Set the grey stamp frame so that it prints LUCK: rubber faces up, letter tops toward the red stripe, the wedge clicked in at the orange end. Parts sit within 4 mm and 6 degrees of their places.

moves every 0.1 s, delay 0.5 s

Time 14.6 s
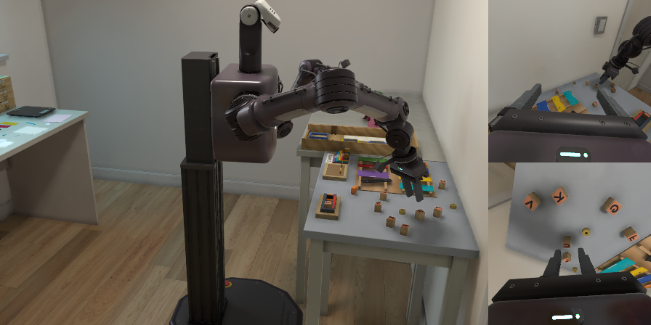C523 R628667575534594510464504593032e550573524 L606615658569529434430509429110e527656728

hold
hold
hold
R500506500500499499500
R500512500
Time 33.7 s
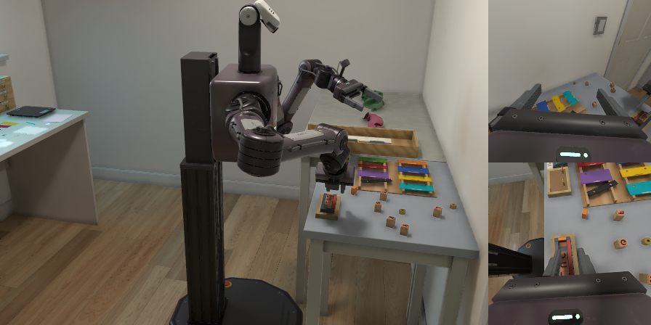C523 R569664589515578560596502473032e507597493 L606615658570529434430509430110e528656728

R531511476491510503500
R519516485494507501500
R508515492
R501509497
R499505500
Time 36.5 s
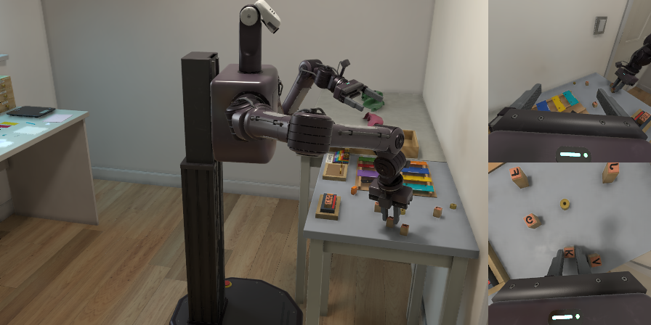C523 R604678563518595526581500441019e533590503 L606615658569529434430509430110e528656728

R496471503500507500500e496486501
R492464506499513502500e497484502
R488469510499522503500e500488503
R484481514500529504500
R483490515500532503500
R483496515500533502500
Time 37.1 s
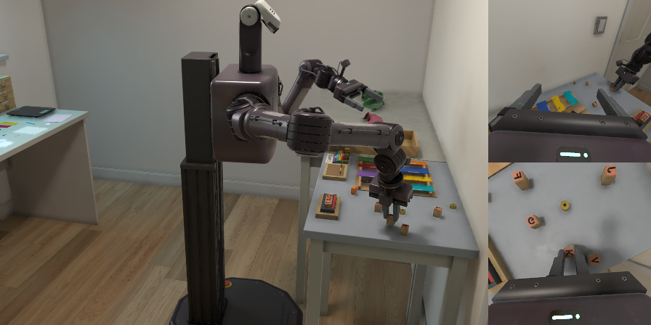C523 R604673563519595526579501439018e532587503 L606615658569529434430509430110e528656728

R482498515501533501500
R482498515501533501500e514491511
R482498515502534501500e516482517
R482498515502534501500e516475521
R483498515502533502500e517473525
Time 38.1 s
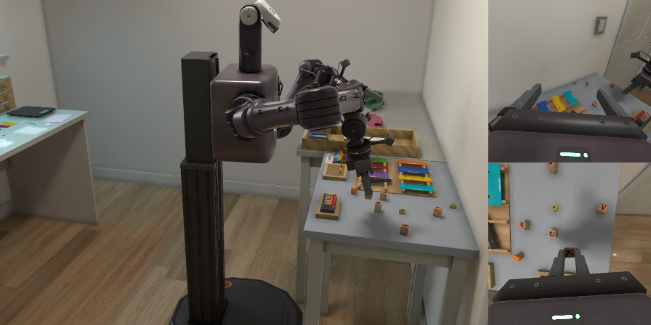C523 R587661578527596500479506402018e541573514 L606615658570529434430509429110e527656728

R483500514499533503500e510485534
R483500514498533503500e511489533
R482500514497533502500e509489533
R482501514496533502500e509495531
R484502513496531501500e508497530
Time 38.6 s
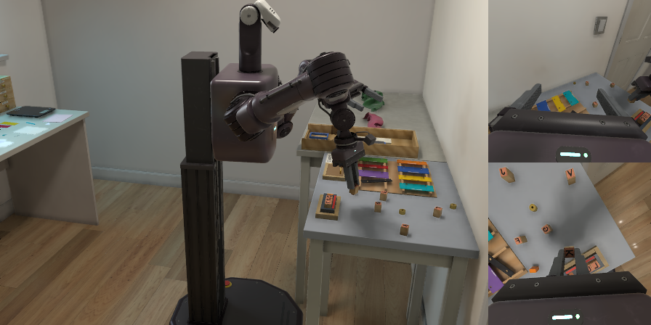C523 R578661585520597488429505429018e547561529 L606615658570529434430509429110e527656728

R485504512495529500500e507498528
R488507509495523500500e508503523
R491509506497515500500e509508514
R495508502499508500500
R498507500
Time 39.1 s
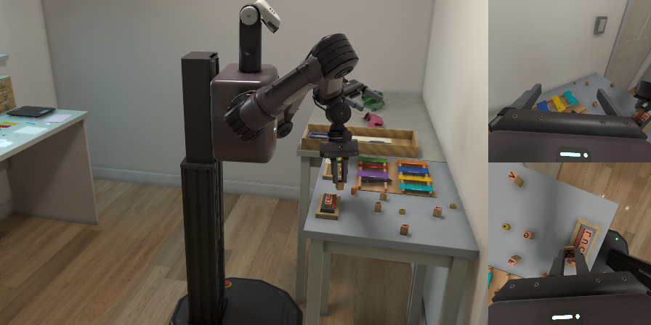C523 R568661594502597474400499491018e553555551 L606615658570529434430509429110e527656728

R499504499
R499502499
hold
hold
hold
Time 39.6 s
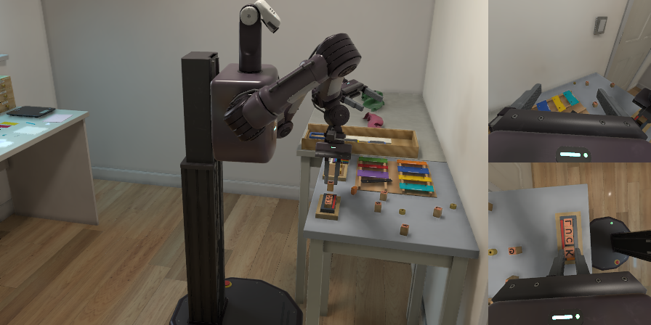C523 R564665598493595469402500522018e556557558 L606615658569529434430509429110e528656728

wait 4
R498506499
R498512499
R498512499
R499510499
R499509498
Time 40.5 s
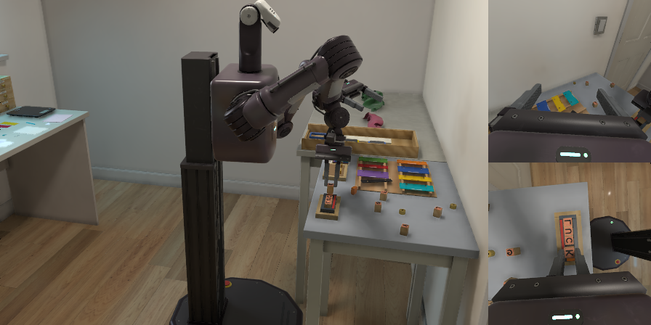C523 R564666597493595469402500522018e556558558 L606615658569529434430509430110e527656728

R498509498
R498507497
R498504497
hold
hold
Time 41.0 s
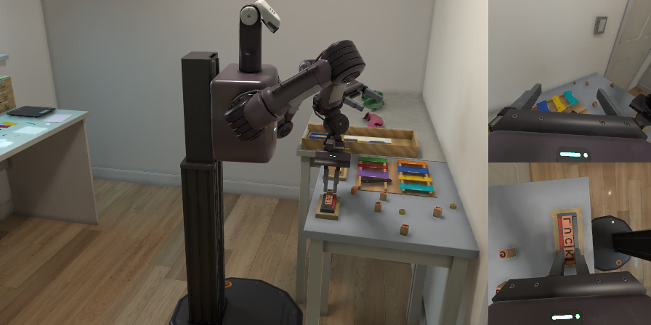C523 R564672597493595469402500522018e559561560 L606615658569529434430509429110e528656728

R499500499500501500514
hold
R499500499500500500500
hold
hold
hold
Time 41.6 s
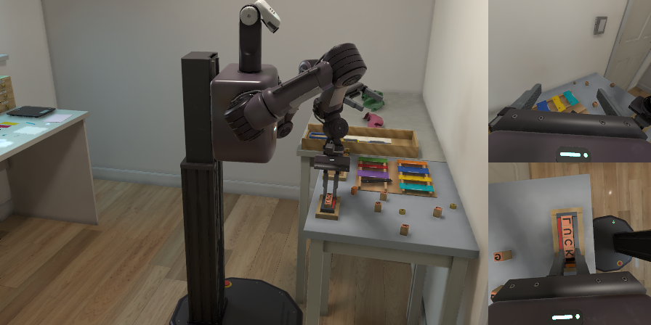C523 R563674596493595469402500522018e560563559 L606615658569529434430509430110e527656728

hold
hold
R499493499
R500485500500499499500
R504477504501492499500e489483502
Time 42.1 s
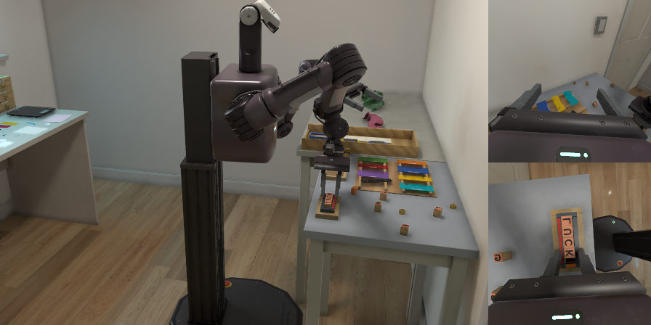C523 R563675596493595469402500522032e560563560 L606615658569529434430509430110e527656728

R509474510502485498500e486479506
R515481515502477497500
R520491518501472497500
R522497520500470497500
R522500520499469498500
R522501520499469499500e496496520
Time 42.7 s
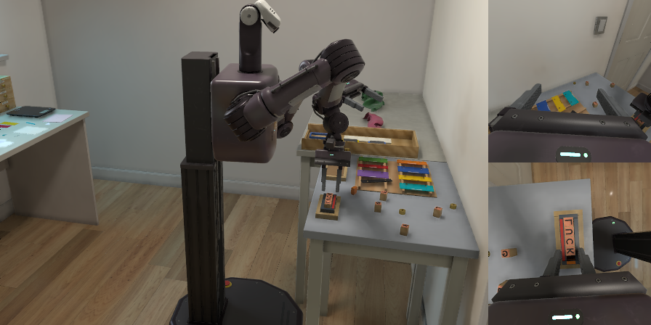C523 R565667598496595470401501514032e555556560 L606615658569529434430509430110e527656728

R522501520499469500500
R520503520498471502500
R519507518497474502500
R513512512498481501500
R506514506500489501500
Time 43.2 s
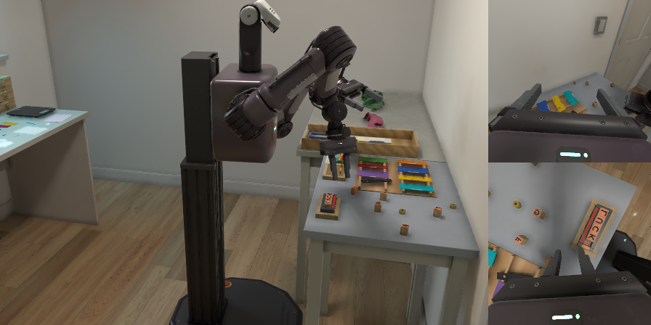C523 R576664609516595474408504460032e553552570 L606615658569529434430509429110e527656728

R502511502
R499507499500499499500
R498504499
R499502500500500500500
hold
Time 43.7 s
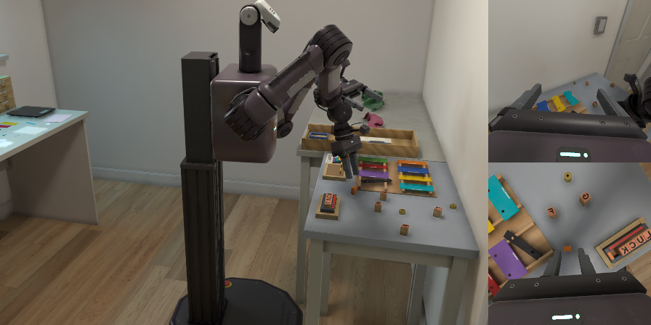C523 R586668618524595479436500424032e554554577 L606615658569529434430509429110e528656728

hold
hold
R498505499500501500500
R499512500500503500500
R499515500e512517501
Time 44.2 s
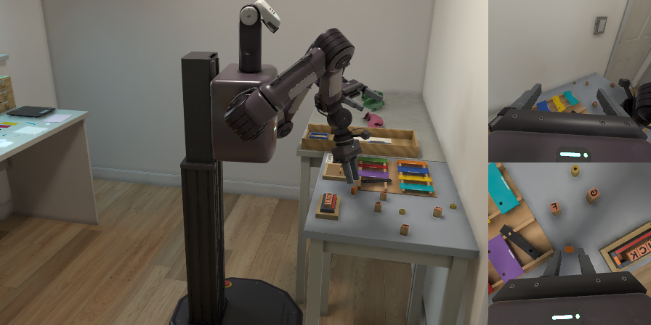C523 R587671619525595480437500422032e555556578 L606615658569529434430509430110e528656728

R499513500e512516498
R499508499
hold
hold
R499499500500500499467
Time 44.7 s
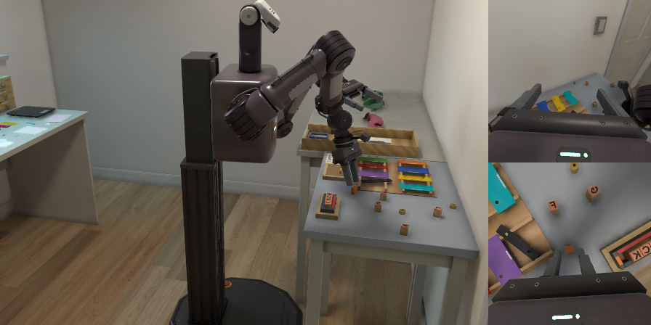C523 R587675619524595479435500424032e558560579 L606615658569529434430509430110e528656728

hold
R499499499
hold
hold
hold
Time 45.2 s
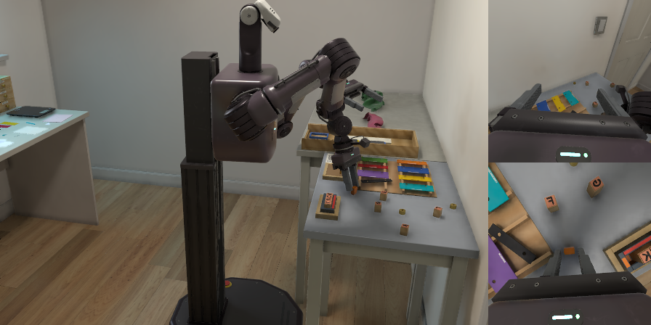C523 R587678619524595479435500424032e559562579 L606615658569529434430509430110e527656728

hold
hold
R499493499
R499484499501501500500
R496472497501504500500
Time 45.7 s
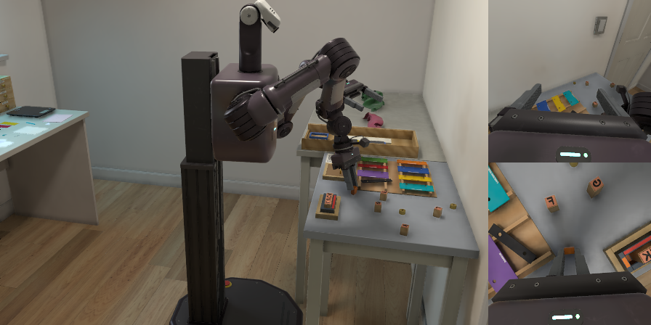C523 R587678619525595479435500424018e559562579 L606615658569529434430509430110e527656728

R492463494501509500500
R485467489502518499500e489484486
R479479484502527498500
R477489482502531498500
R477495481502532499500
R477499481501531501500e499499490
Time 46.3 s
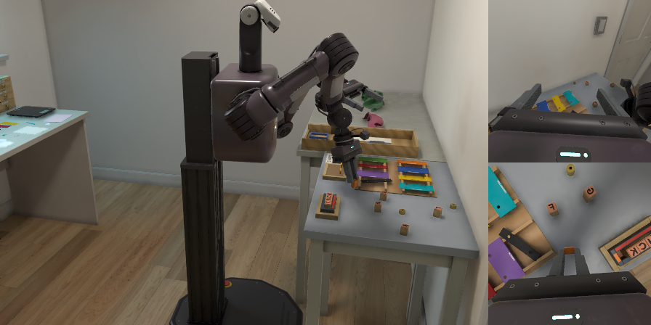C523 R586669618524595479432501427018e557558576 L606615658569529434430509430110e527656728

R477500482500531502500e496496494
R478502484499530503500e500501492
R480504485499527503500
R485508488498520503500
R490510492499513502500
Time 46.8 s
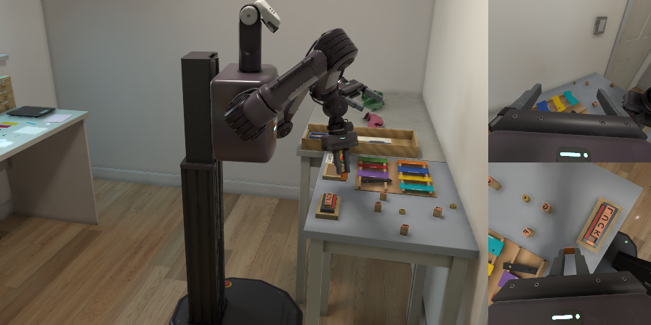C523 R575661609513595473404505471018e555554567 L606615658569529434430509430110e527656728

R494509496499507501500
R497506498
R499504499
hold
hold
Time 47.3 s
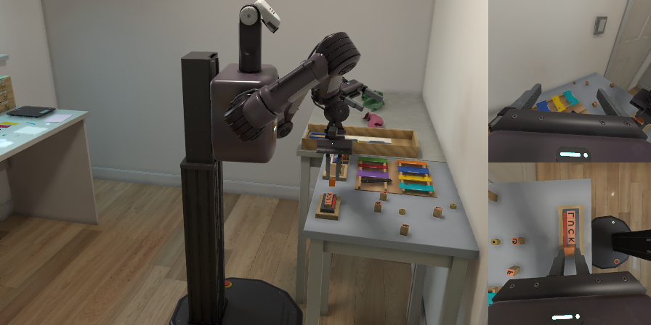C523 R565664601494595469402500521018e556557561 L606615658569529434430509430110e528656728

hold
R499505500
R499510501
R499511500
R499509500
R499508499
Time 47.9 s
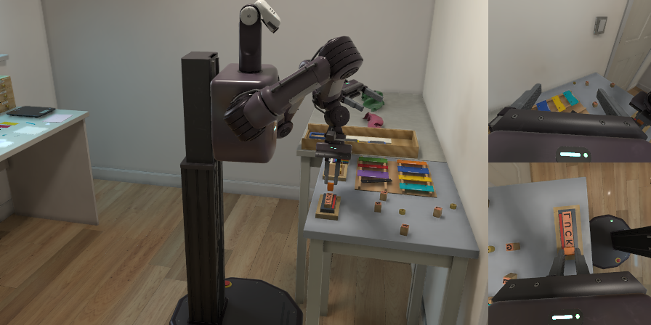C523 R565666601493595469403500522018e558558562 L606615658569529434430509430110e527656728

R499507499
R499506499
R499505499
hold
hold
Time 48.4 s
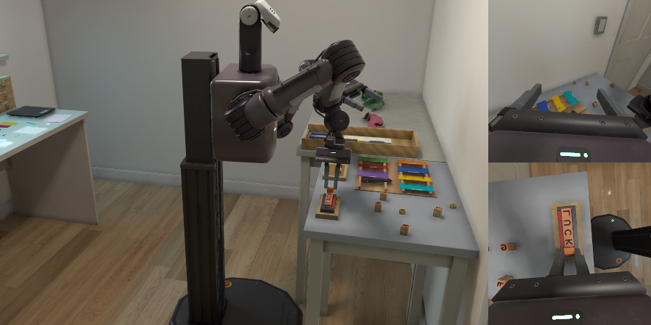C523 R565671601493595469403500522018e560561563 L606615658569529434430509429110e527656728

hold
R499503500
R499506500
R499507499
R499509499
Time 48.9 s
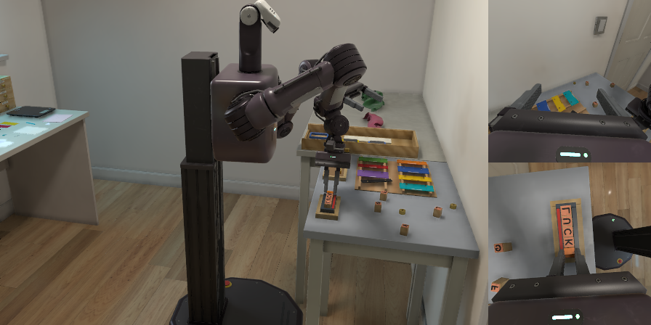C523 R565674601493595469403500522018e561563564 L606615658569529434430509430110e527656728

R499511499
R499512499
R499512499502499500500
hold
hold
R499508499e500501500
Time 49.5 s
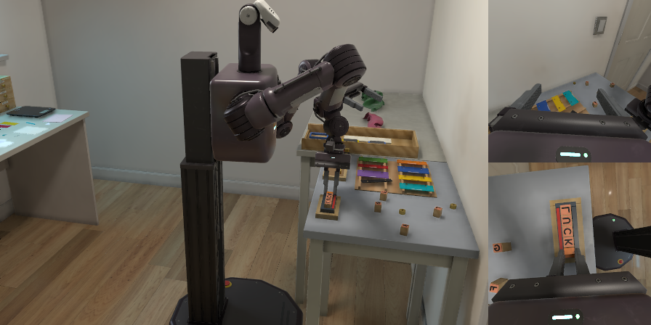C523 R565674601493594468403500522018e561564565 L605615658570529434430509430110e527656728

R499504499e499499497
R499501499
R499498499
R499496499
R498496500
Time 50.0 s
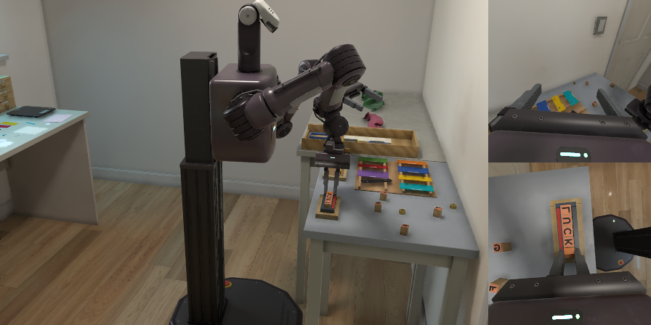C523 R565675601493594467402500522018e561564565 L606615658569529434430509430110e527656728

hold
hold
hold
R499500499
R499502499
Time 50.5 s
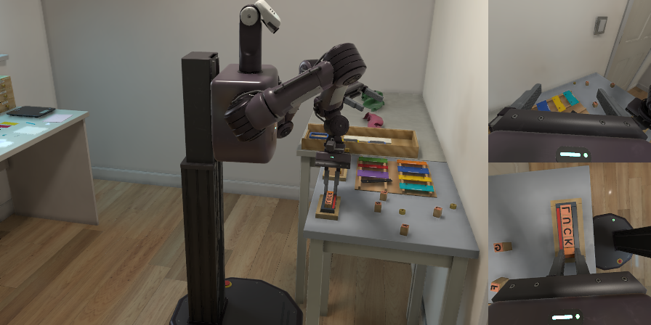C523 R565674601493595469402500522018e560563564 L606615658570529434430509429110e528656728

R499502499
R499502500500500500532
hold
hold
R499500499
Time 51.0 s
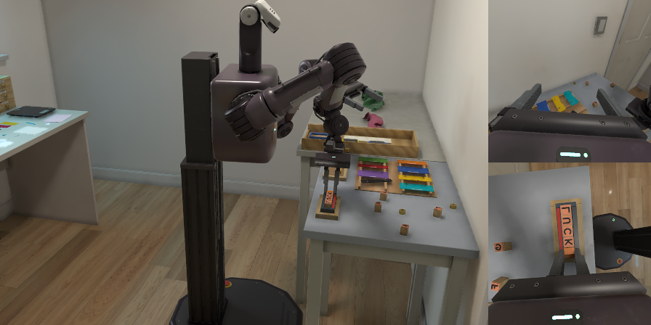C523 R565674601493595469402500522018e561563564 L606615658569529434430509429110e528656728

hold
hold
R499498499
R499492499
R499483500
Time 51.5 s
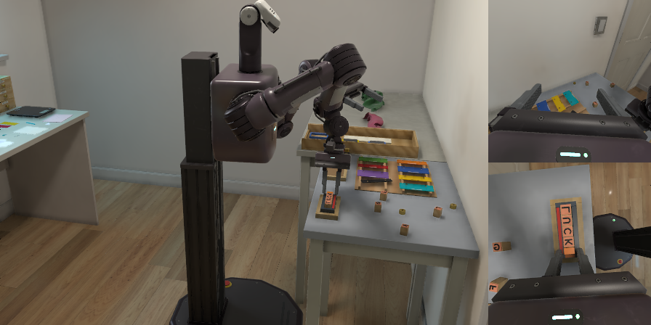C523 R565675602493595469402500522043e561563564 L606615658569529434430509430110e528656728

R500468504e487480499
R501457508e477468506
R502461512e479472510
R502471514e487484510
R502483510
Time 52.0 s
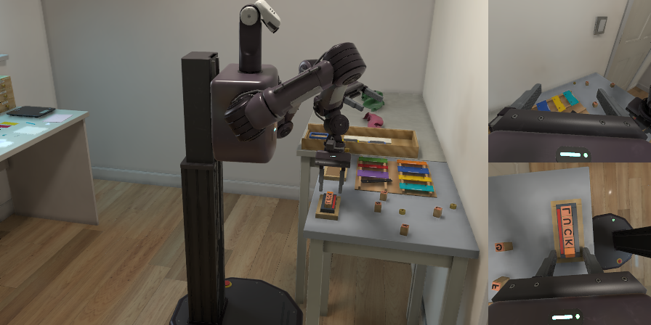C523 R565671602493595469402500521050e560561563 L606615658569529434430509430110e528656728

R501491505
R500495502
hold
R499499500
hold
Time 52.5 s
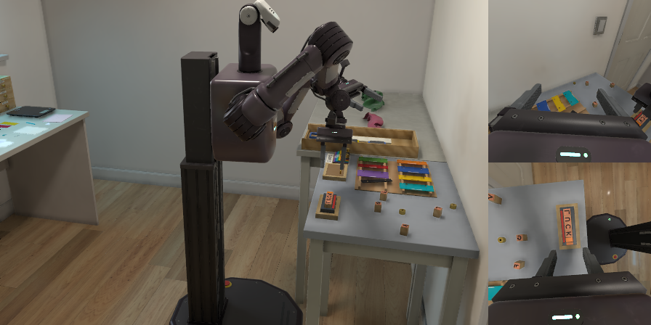C523 R566653608493595469402500522050e551550566 L606615658569529434430509430110e527656728

hold
hold
hold
hold
hold
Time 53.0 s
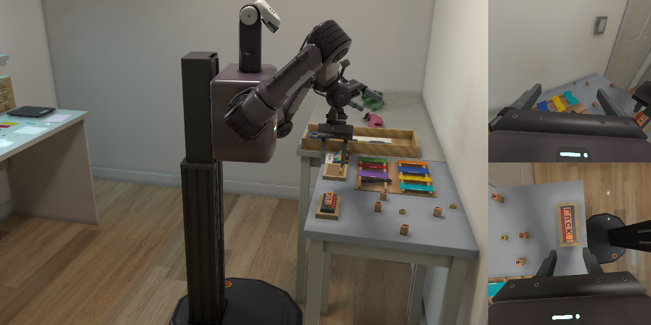C523 R566652609493595469402500522050e550549567 L606615658569529434430509430110e527656728

hold
hold
hold
hold
hold
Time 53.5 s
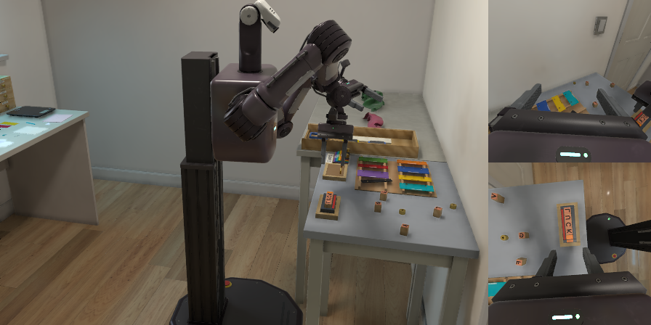C523 R566652609493595469402500522050e550549567 L606615658569529434430509430110e527656728

hold
hold
hold
hold
hold
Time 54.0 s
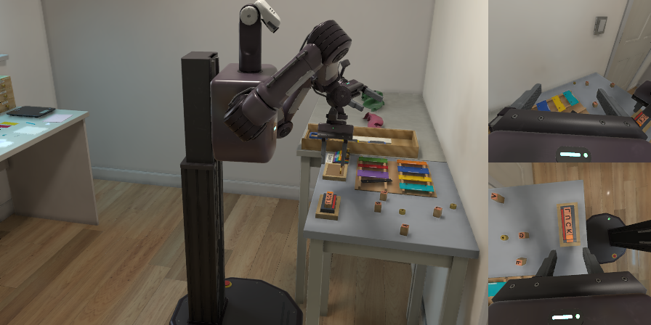C523 R566652609493595469402500522050e550549567 L606615658569529434430509430110e527656728

done
